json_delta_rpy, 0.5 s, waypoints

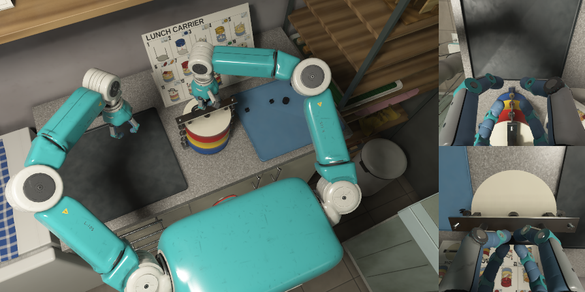R 482 -64 242, 1 -2 -100, 68 73 -1, 10, tips 0 -11 121, 12 0 122, 0 13 122, -13 0 122. L 470 204 274, 0 -1 -100, 67 74 -1, 34, tips 0 23 123, 23 0 123, 0 -24 123, -23 0 124. Base. Camera -93 126 1156, 40 -17 -90, -38 -93 0

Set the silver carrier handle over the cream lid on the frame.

{"right": {"position": {"x": -0.4, "y": 0.8, "z": -1.7}, "rotation": {"roll": 0.0, "pitch": -0.1, "yaw": 0.0}, "grip": 0.03, "thumb": {"thumb_x": 0.0, "thumb_y": -1.1, "thumb_z": 0.1}, "index": {"index_x": 1.1, "index_y": 0.0, "index_z": 0.0}, "middle": {"middle_x": 0.0, "middle_y": 1.1, "middle_z": 0.0}, "ring": {"ring_x": -1.1, "ring_y": 0.0, "ring_z": 0.0}}, "left": {"position": {"x": -0.2, "y": -0.8, "z": 0.6}, "rotation": {"roll": 0.0, "pitch": 0.0, "yaw": -0.4}, "thumb": {"thumb_x": 0.0, "thumb_y": 0.1, "thumb_z": 0.0}, "index": {"index_x": -0.6, "index_y": 0.0, "index_z": 0.1}, "middle": {"middle_x": 0.0, "middle_y": 0.1, "middle_z": 0.2}, "ring": {"ring_x": 0.3, "ring_y": 0.0, "ring_z": 0.1}}}
